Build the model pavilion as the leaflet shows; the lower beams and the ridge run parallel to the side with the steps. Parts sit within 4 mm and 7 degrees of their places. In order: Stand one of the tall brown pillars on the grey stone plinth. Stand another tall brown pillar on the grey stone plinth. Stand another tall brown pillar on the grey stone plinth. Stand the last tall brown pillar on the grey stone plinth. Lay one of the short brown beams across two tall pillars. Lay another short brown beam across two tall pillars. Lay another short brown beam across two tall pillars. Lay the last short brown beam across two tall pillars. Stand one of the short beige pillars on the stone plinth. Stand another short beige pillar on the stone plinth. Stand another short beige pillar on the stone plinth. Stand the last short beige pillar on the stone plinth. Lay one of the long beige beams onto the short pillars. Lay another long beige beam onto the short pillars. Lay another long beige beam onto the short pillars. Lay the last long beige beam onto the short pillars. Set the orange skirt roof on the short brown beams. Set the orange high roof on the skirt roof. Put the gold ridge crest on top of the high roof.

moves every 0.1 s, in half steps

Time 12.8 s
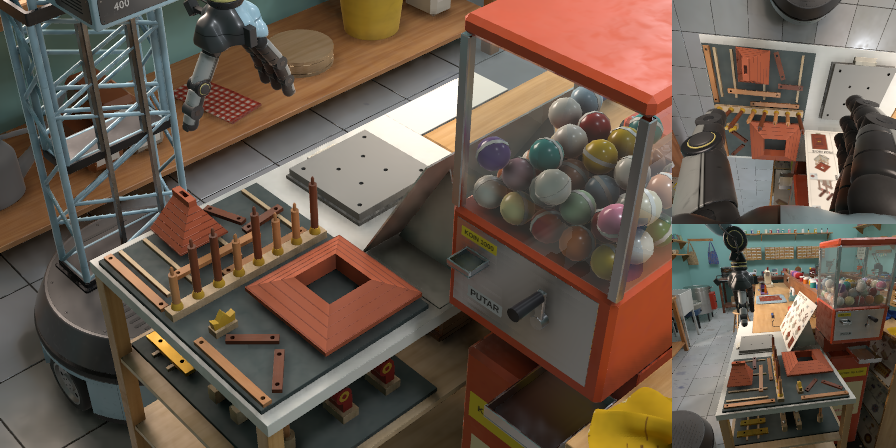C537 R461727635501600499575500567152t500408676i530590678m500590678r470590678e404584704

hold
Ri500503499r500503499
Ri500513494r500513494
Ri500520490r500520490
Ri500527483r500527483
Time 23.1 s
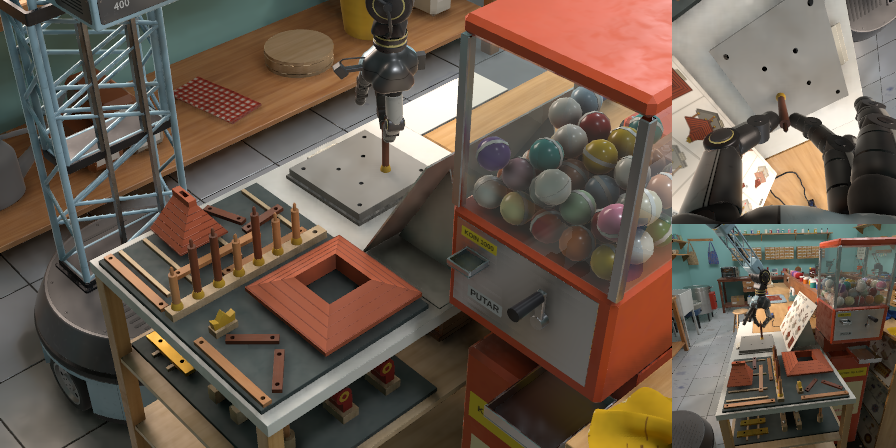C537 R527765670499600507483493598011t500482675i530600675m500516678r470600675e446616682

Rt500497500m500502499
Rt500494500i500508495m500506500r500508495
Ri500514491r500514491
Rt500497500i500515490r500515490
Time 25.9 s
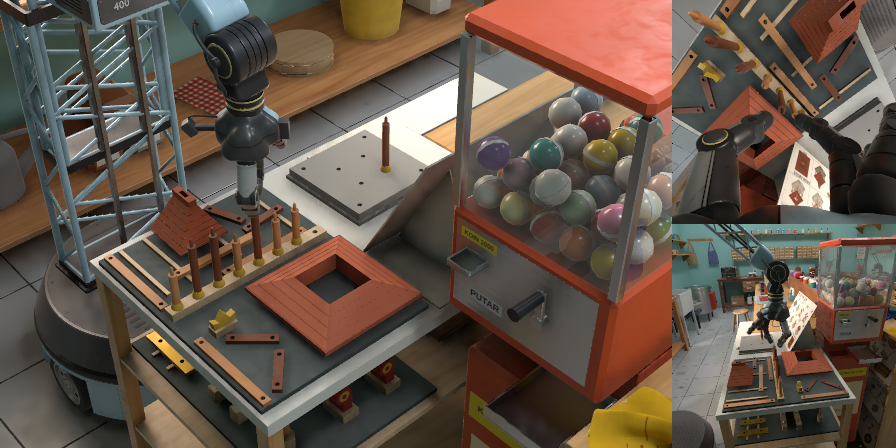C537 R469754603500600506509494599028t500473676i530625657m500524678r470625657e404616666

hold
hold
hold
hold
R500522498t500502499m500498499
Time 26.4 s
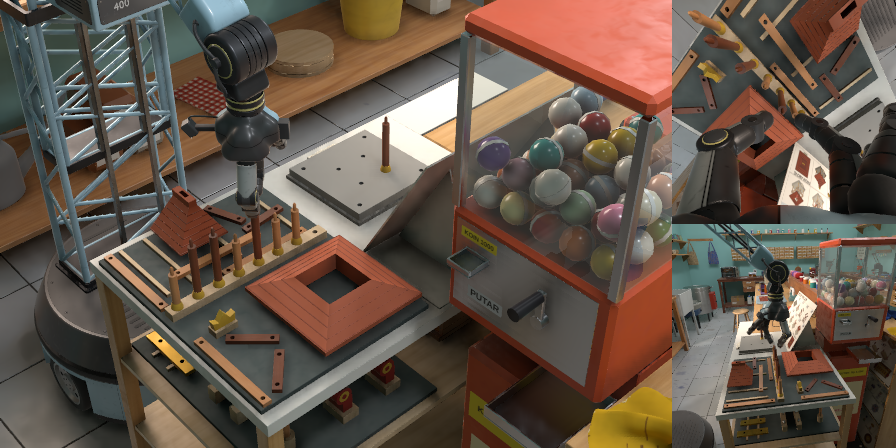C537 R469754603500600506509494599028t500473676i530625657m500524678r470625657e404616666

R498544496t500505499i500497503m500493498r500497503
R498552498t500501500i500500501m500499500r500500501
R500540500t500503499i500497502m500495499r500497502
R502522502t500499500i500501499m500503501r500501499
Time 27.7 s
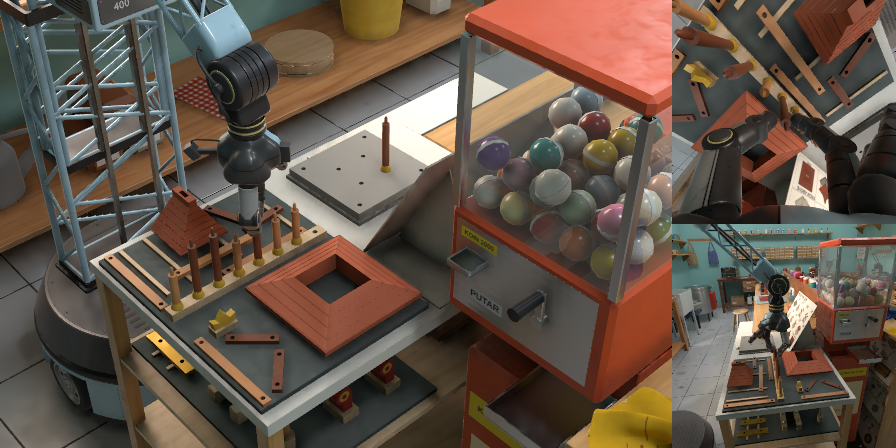C537 R469764603500600506509494599016t500480676i530625657m500519678r470625657e406621662

Rt500506500m500495500
Rt500506500m500495500
Rt500504498m500494498
Rt500510495i500494505m500483492r500494505
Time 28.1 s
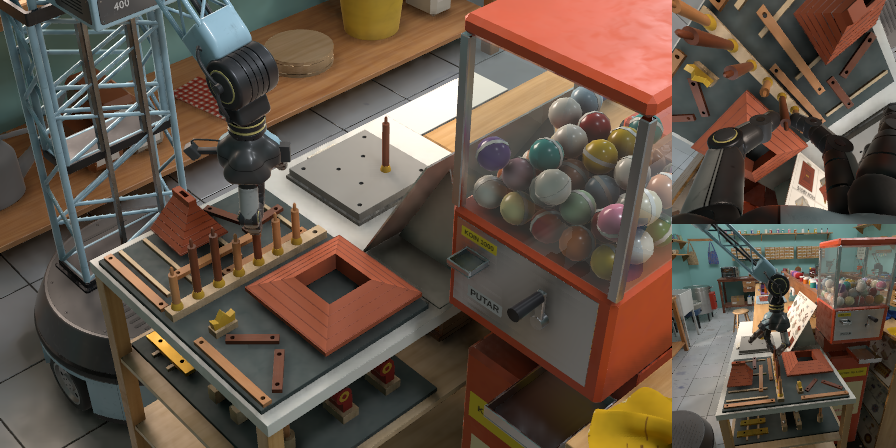C537 R469764603500600506509494599010t500483677i530625657m500517679r470625657e406621662

R500492500t500516492i500493506m500473487r500493506
R500476500t500518491i500493506m500472485r500493506
R495452507t500518492i500492506m500472486r500492506
R486432518i500492506r500492506
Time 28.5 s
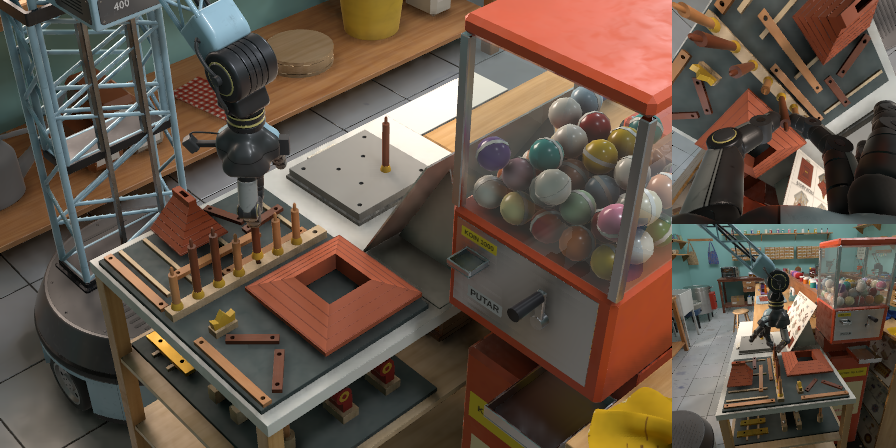C537 R468759603500600506509494599007t500485675i530616664m500515678r470616664e404618664

R488426540i500492506r500492506
R498434573i500492505r500492505
R526456594i500492505m500472486r500492505
R559478598
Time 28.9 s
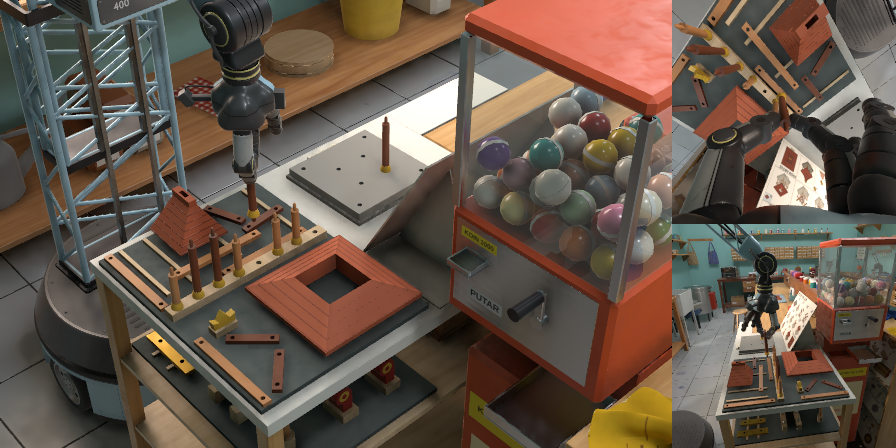C537 R468746616501600505509495599007t500485675i530606671m500515678r470606671e402605675

R585494593i500493504r500493504
R594502590
R596504588
R598506588
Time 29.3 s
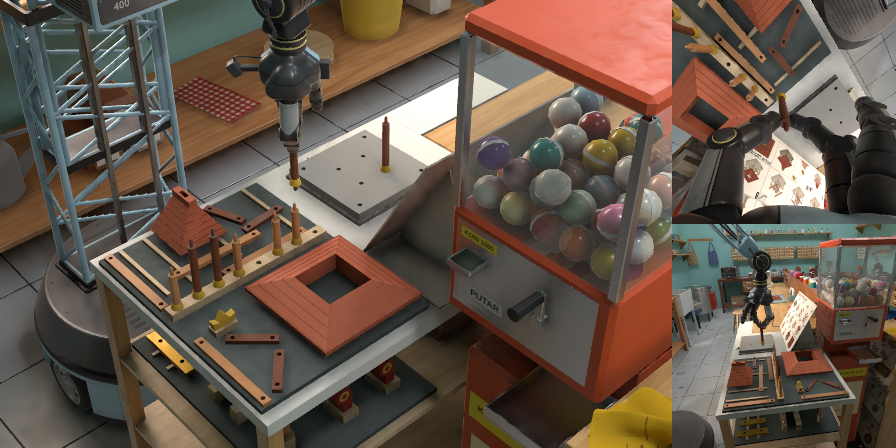C537 R487746636500600506509494599007t500485675i530600674m500515678r470600674e414602681

R598508584
R595508582
R587512575
R571520563
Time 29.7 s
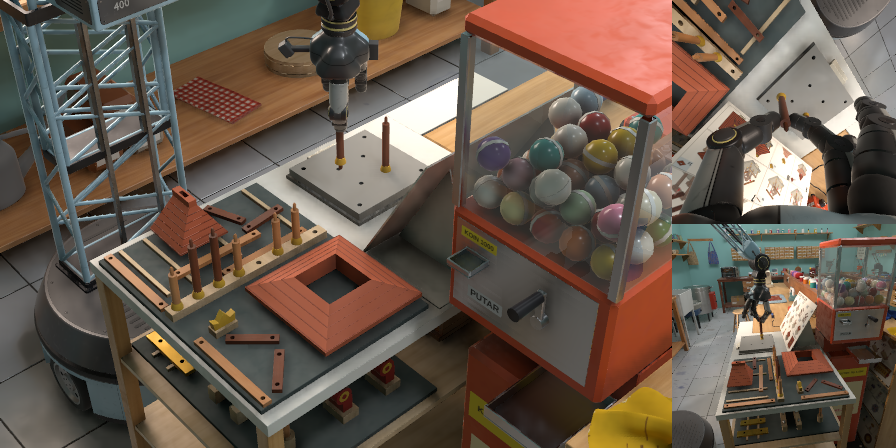C537 R508748654500600506509494599007t500485675i530600675m500515678r470600675e427603685

R549528543
R526528521
R509522507
R502512504
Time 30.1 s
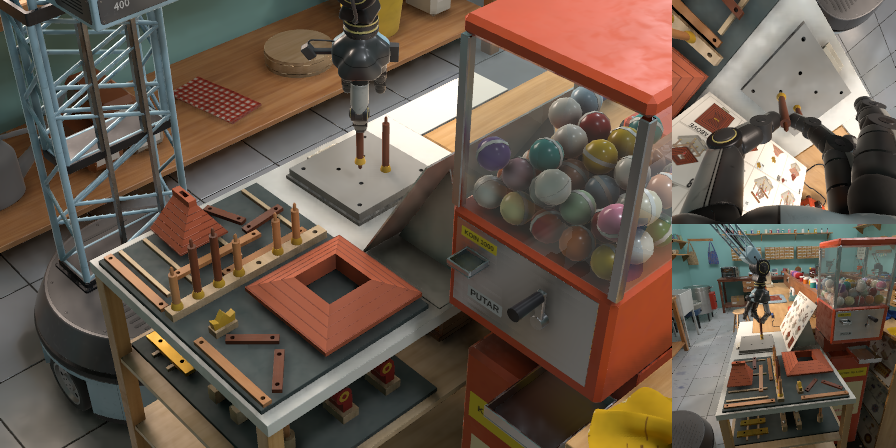C537 R515753660500600506509494599007t500485675i530600675m500515678r470599675e434606685

R500504502
hold
hold
hold
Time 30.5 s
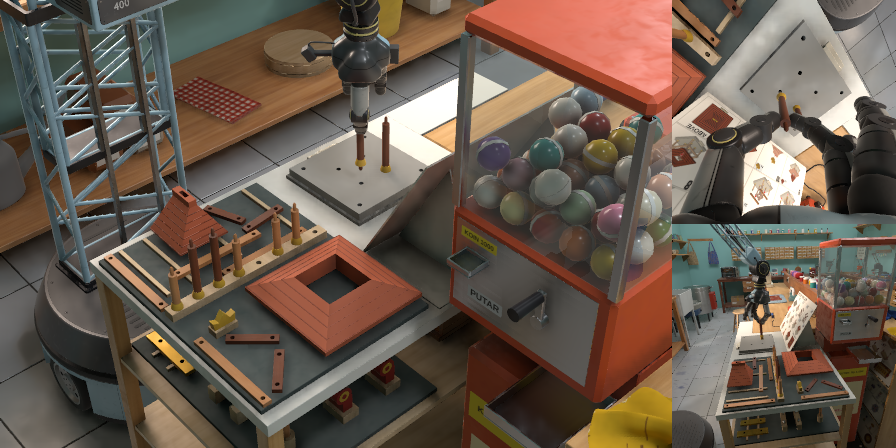C537 R515754660500600506509494599007t500485675i530599675m500515678r470599675e434607684

hold
hold
R500514500
R500530498498500500500
R500536498
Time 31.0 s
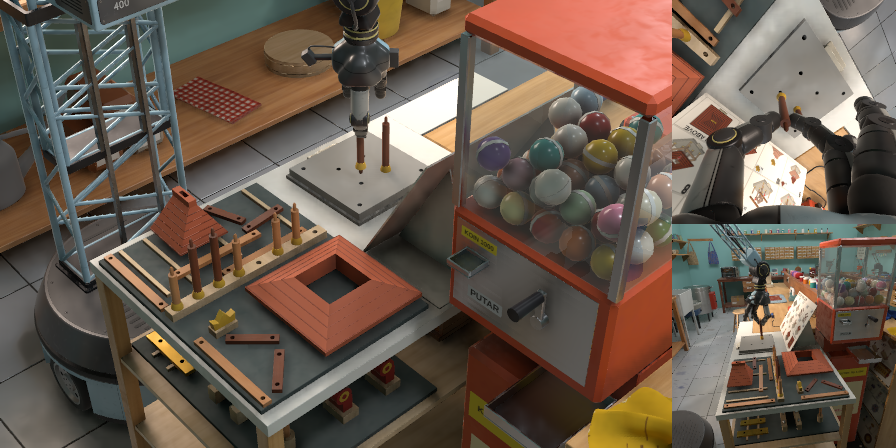C537 R515757660501600506509494599007t500485675i530599675m500515678r470599675e435608684

R500532500
R498528500500500498500
R500522500
R500512500
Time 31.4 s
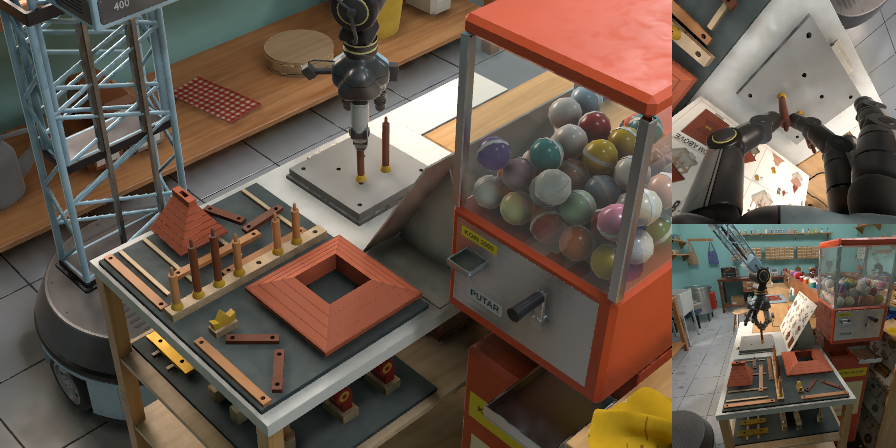C537 R515763660501600506509494599007t500485675i530599675m500515678r470599675e438611682

hold
hold
R500506500t500513494i500499500m500478490r500499500
R500512500t500505498m500492497
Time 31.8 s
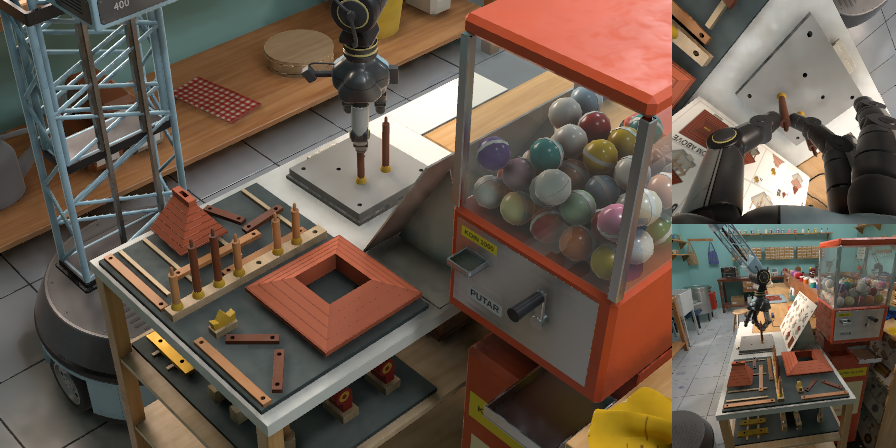C537 R515765660501600506509494599007t500484675i530598675m500515678r470598675e438611681

R500510500t500499500i500501500m500500501r500501500
Ri500501500m500501500r500501500
Rt500499500
Rt500499500m500500499
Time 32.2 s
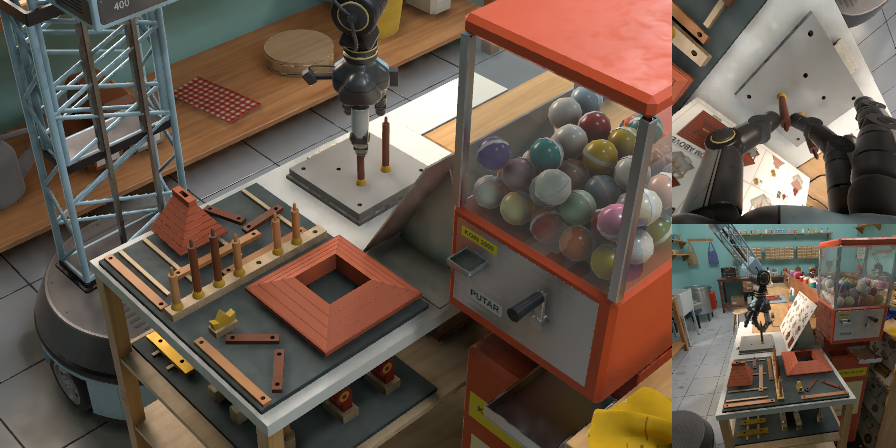C537 R515765660501600506509494599011t500483676i530600675m500517678r470600675e438612681

Rt500497500m500502499
Rt500494500i500508495m500505500r500508495
Rt500494500i500514491m500505500r500514491
Rt500496500i500519487m500503500r500519487
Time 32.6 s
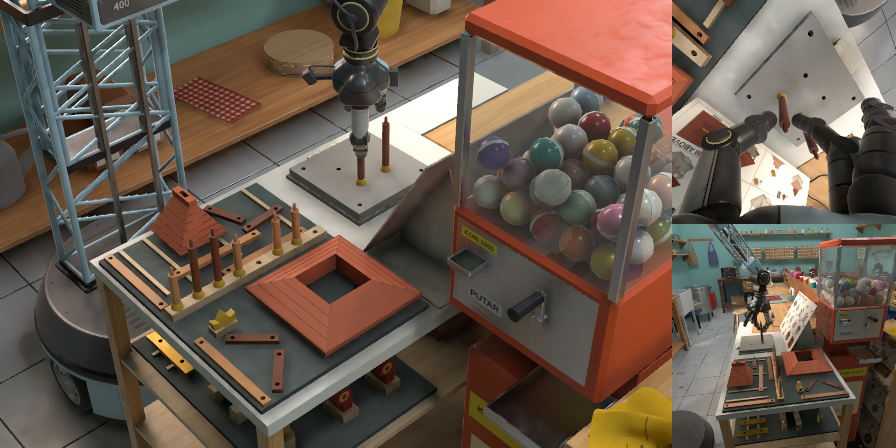C537 R515765660501600506509494599019t500478676i530606671m500521678r470606671e438612681

Ri500515489m500501500r500515489
R500496500t500497500i500511491m500502500r500511491
R500478500t500497500m500503500
R498454498i500504497r500504497
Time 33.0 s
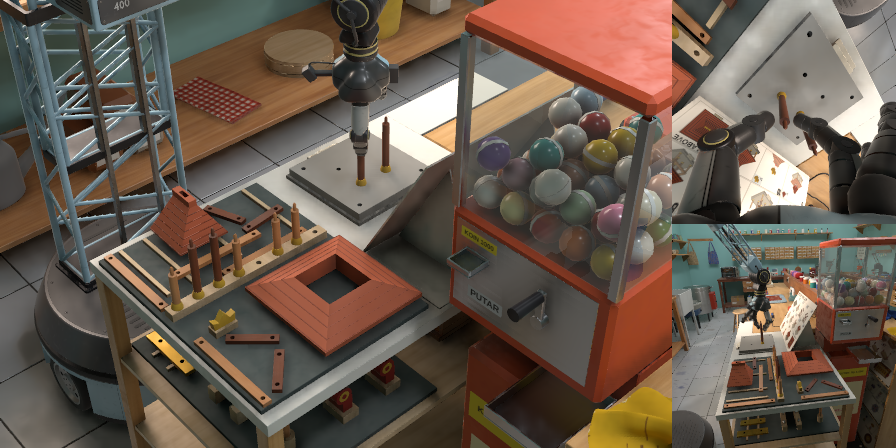C537 R515762660501600506509494599026t500475676i530623658m500524678r470623658e438611681

R489426489
R475414475t500499500i500501499r500501499
R452428447
R431454423
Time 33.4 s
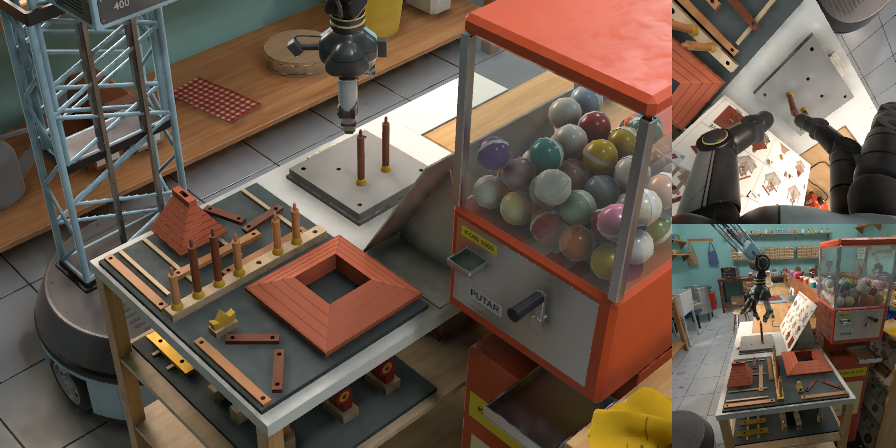C537 R508747652501600505509495599028t500474676i530622660m500525678r470622660e428603685

R418480408i500504497r500504497
R413494407
R414502409i500503497r500503497
R416504409
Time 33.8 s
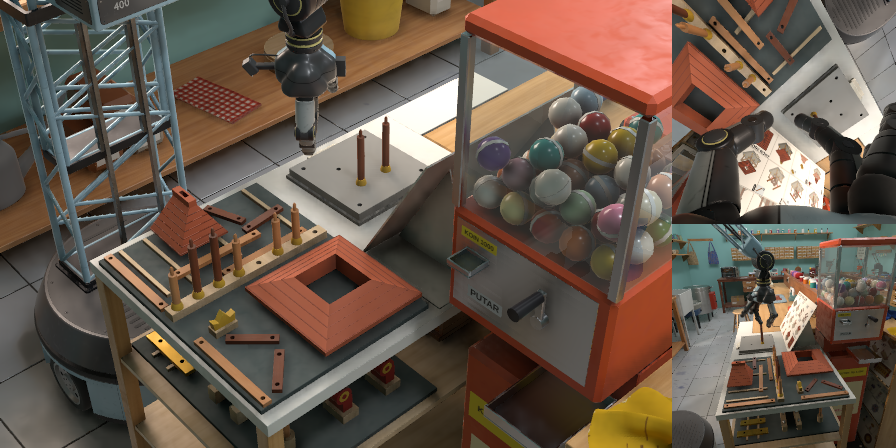C537 R490745632501600506509494599028t500473676i530625656m500525678r470625656e415603680

R415506407500500502500
R415504407
R416504409
R416504409
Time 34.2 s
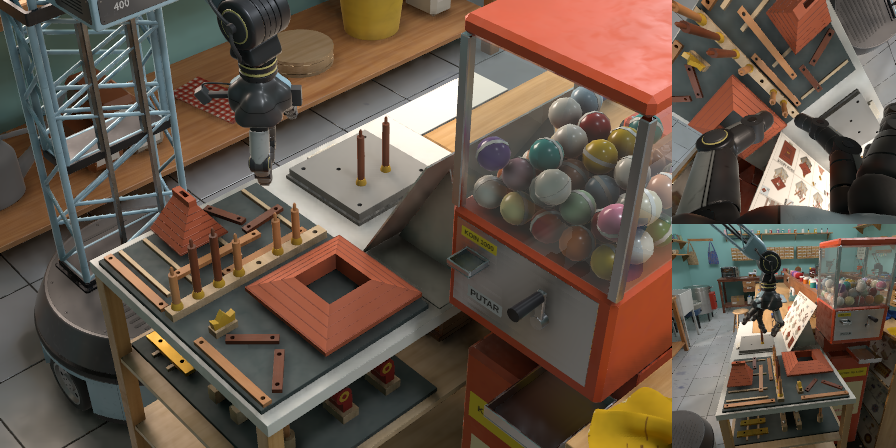C537 R471746612501600506508494599028t500473676i530625656m500525678r470625656e405608673

R416506409
R416506409
R418506410
R422508416500500500500
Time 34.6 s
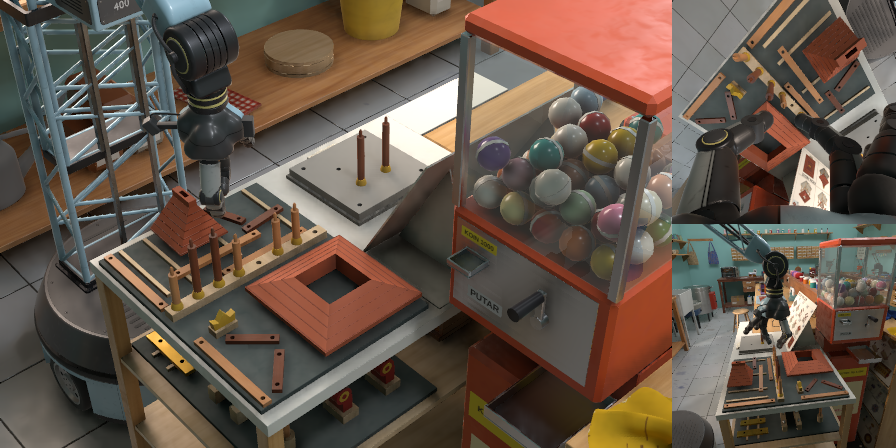C537 R454747593501600506509494599028t500473676i530625656m500525678r470625656e395614666

R436516429
R450524445
R472528469
R489524487
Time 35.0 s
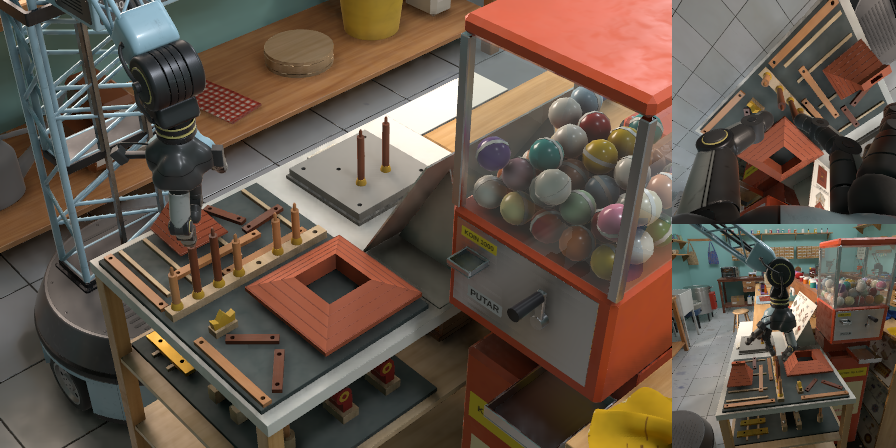C537 R445752583501600507508493599028t500473676i530625656m500525678r470625656e391622661

R496516496
hold
hold
hold
hold
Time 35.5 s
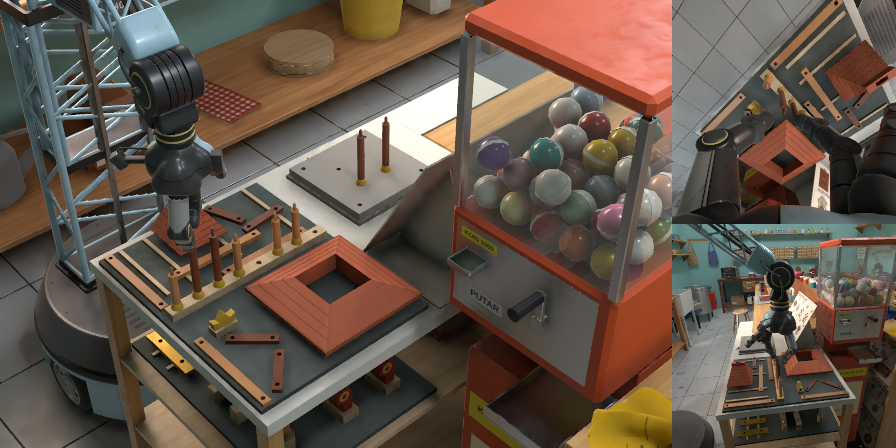C537 R444754582500600506509494599028t500473676i530625656m500525678r470625656e391622660

hold
hold
R500514502t500501500m500499500
R500528502t500502499i500499501m500497499r500499501
R500540500t500506498i500495505m500491497r500495505
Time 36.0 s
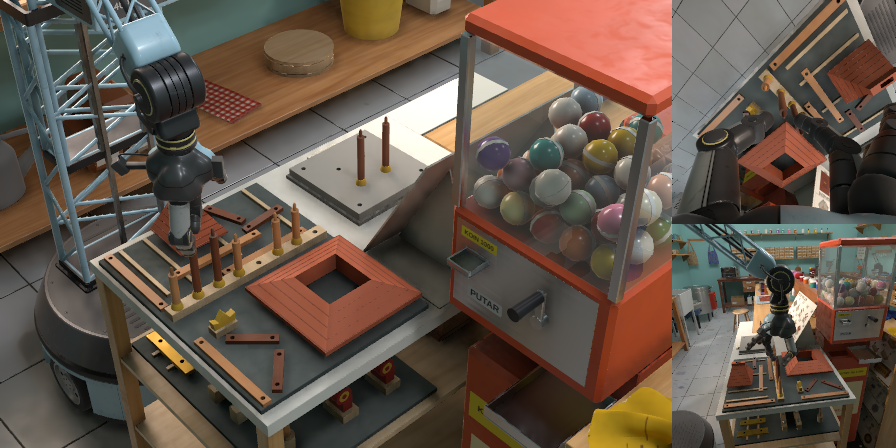C537 R444758583500600506509494599025t500474675i530625657m500523677r470625657e391624659

R500540500t500501500i500500501m500500501r500500501
R500532500t500503499i500498502m500496499r500498502
R500522502t500498501i500502498m500504502r500502498
R500512500
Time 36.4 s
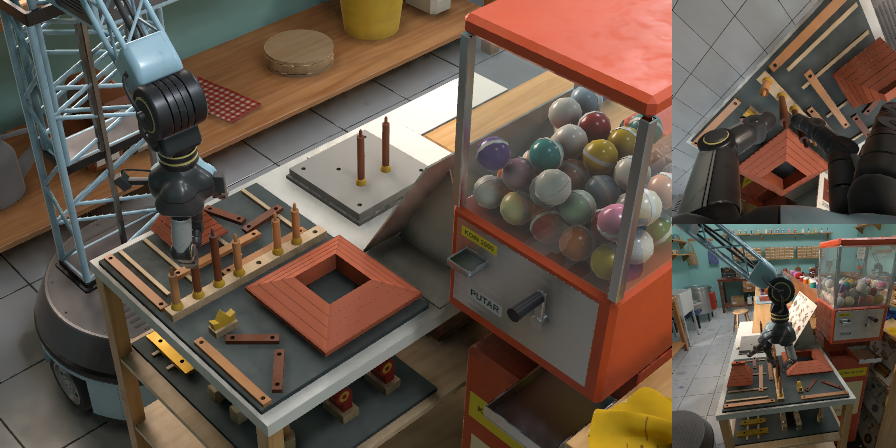C537 R444764583500600506509494599020t500477675i530623659m500520677r470623659e391627657

R500504500m500503501
Ri500503497r500503497
hold
Rt500501500i500502498m500498500r500502498
R500502500t500504500m500495500
hold
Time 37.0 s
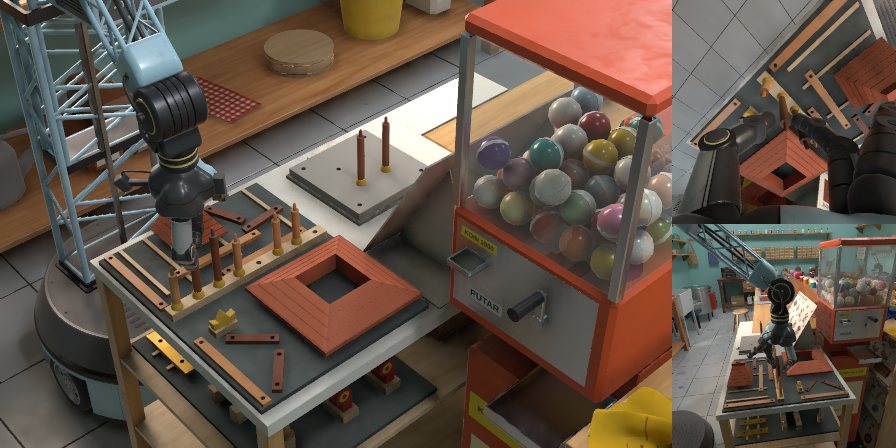C537 R444765583500600506509494599020t500477676i530622660m500520678r470622660e392628656

R500502500500502500500t500504500i500503497m500495500r500503497
Rt500504500m500495500
Rt500504500m500495500
Rt500504500m500495500
Rt500502499m500496498
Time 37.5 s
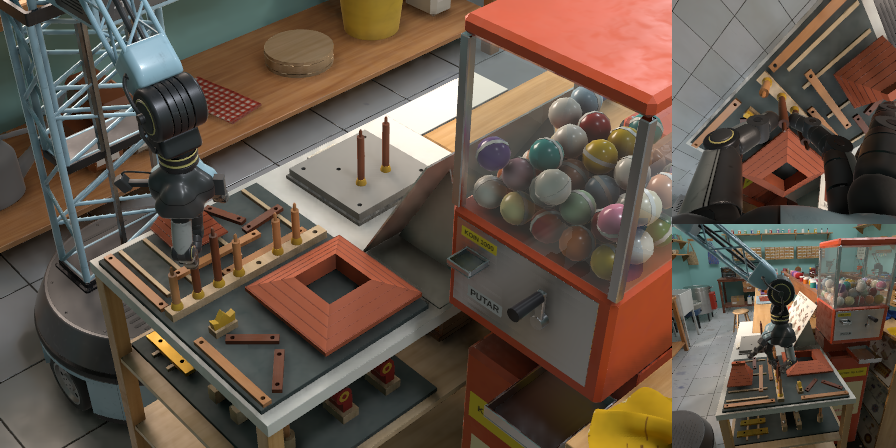C537 R444765582501600506509494599011t500481676i530621660m500515679r470621660e392628656

R500496502t500508497i500501499m500486494r500501499
R500482500t500513494i500497503m500478489r500497503
R500464504t500516493i500493505m500476488r500493505
R498444520t500516493i500492506m500476488r500492506
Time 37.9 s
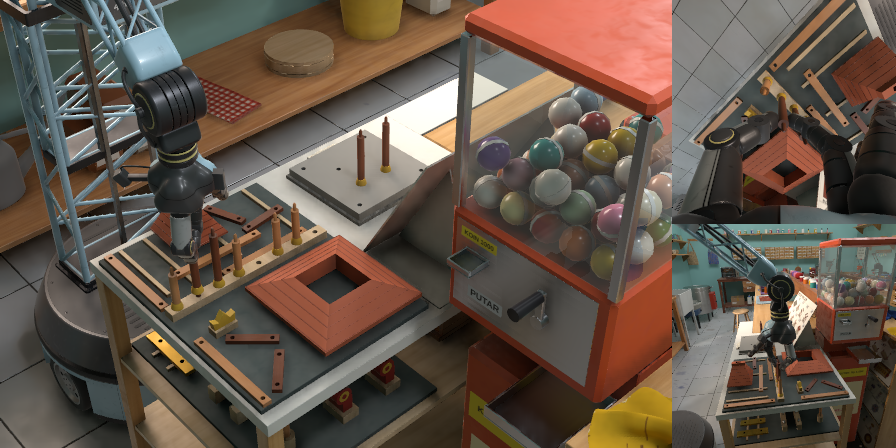C537 R444761583501600506509494599007t500482675i530617664m500513677r470617664e391626658

R497432545t500516493i500492506m500475488r500492506
R500432576500504500500t500517493i500492505m500474487r500492505
R509446606500506500500i500494504m500473487r500494504
R535464615500506500500
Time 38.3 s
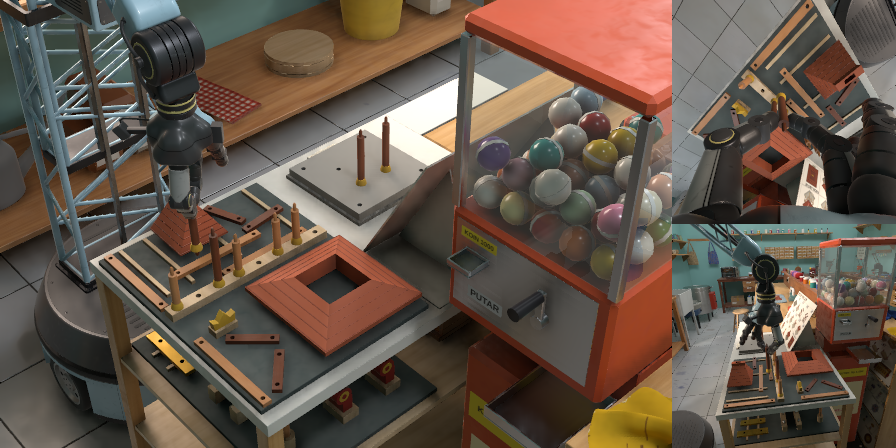C537 R444749594501600505511495599007t500483675i530608670m500513677r470608670e390610670

R561480614502508500500i500495503r500495503
R578492608504508502500i500496502r500496502
R582496606502508502500
R586498603502508500500i500498501r500498501
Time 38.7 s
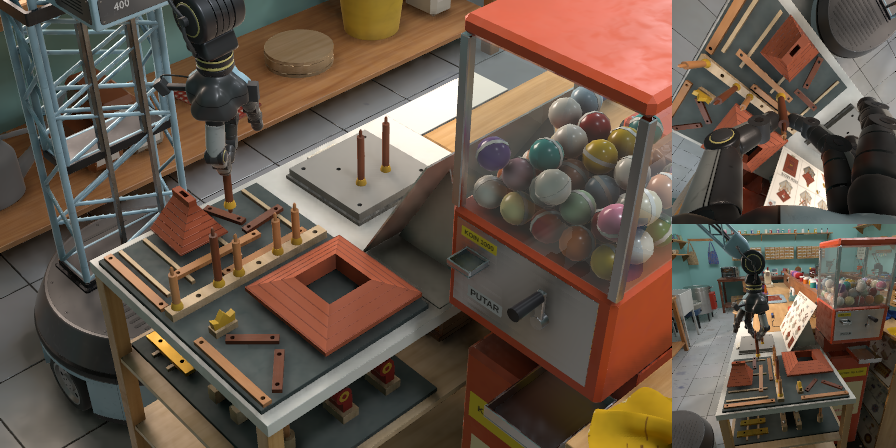C537 R459745621501600505518495598007t500483675i530602673m500513677r470602673e398600680

R587500601502510500500i500497502r500497502
R591504597502510500500
R593504595500508500500
R591502597500508500500i500500499r500500499
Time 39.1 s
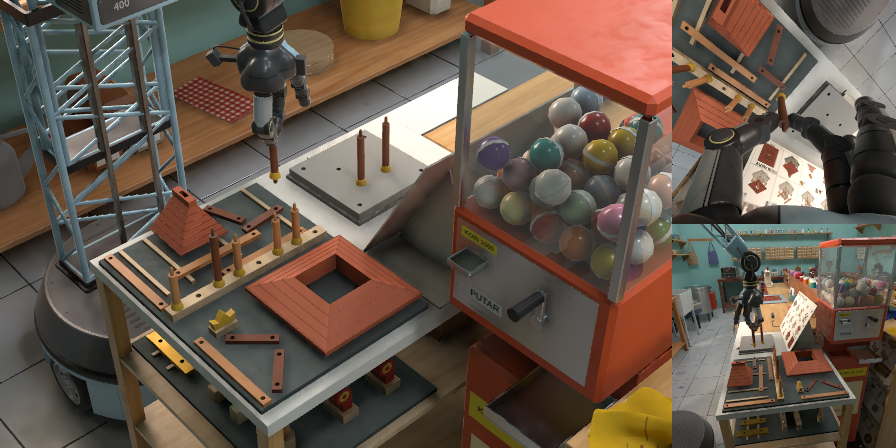C537 R478746642501600505525495597007t500483675i530600675m500513677r470600675e410596687

R591502597502508500500
R593504595502508498500i500500499r500500499
R593506595500508498500i500496502r500496502
R589506595500508500500
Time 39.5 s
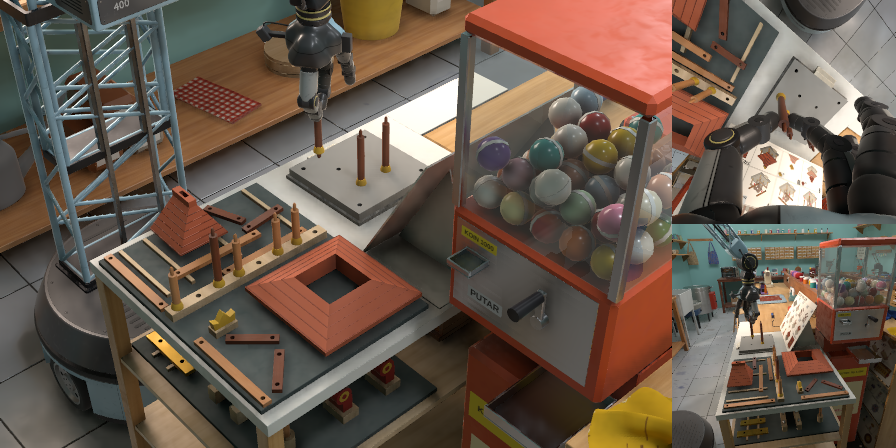C537 R498747663502600505531494595007t500483675i530599674m500513677r470599674e423595693

R586506591500506500500
R575514576502504500500
R559522560
R536528536
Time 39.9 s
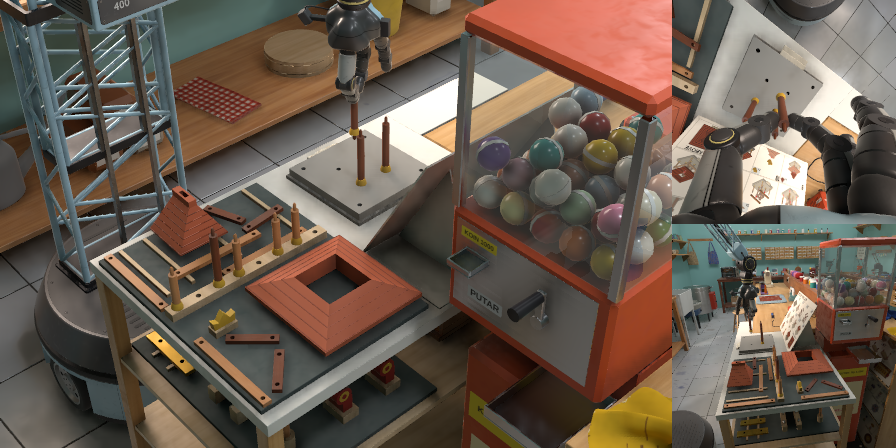C537 R514750680501600506534494594007t500483675i530596676m500513677r470596676e436597698

R516526516500500498500
R505518506
hold
R500502500
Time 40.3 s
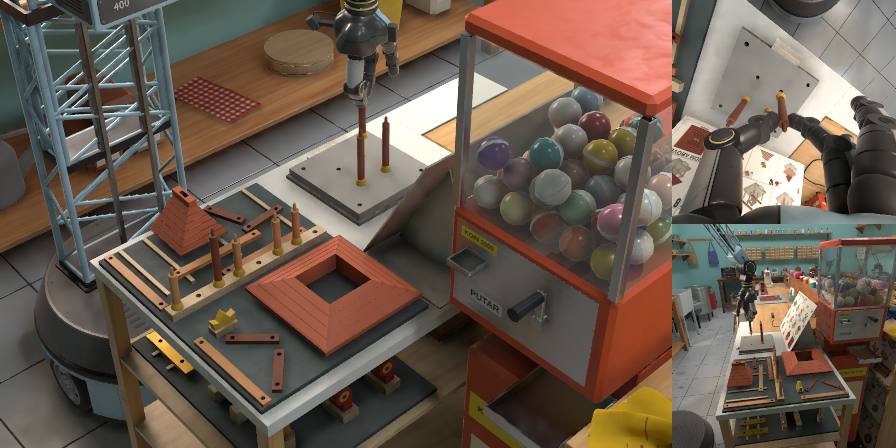C537 R516754682502600506534494594007t500483675i530596676m500513677r470596676e439599697

hold
hold
hold
hold
R498514500
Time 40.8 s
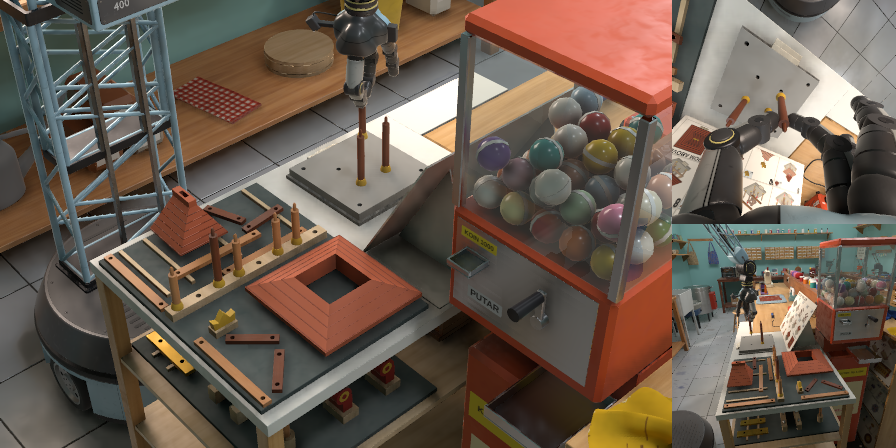C537 R517754682502600506534494594007t500483675i530596676m500513677r470596676e439599697

R498528502
R500536502
R500532500
R498526500500500498500
